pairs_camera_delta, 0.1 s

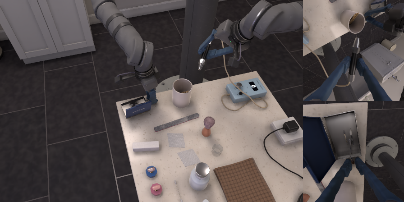R 1 -10 1050, 15 55 82, -38 -74 56, 10. L 187 -168 932, -41 17 90, -84 -44 -30, 17. Camera 1611, -2 -60 -80

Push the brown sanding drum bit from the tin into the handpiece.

R: position x=+0 y=+2 z=+0 rotation rx=-2.8 ry=-5.5 rz=+4.2 | L: position x=+0 y=+0 z=-1 grip=-17
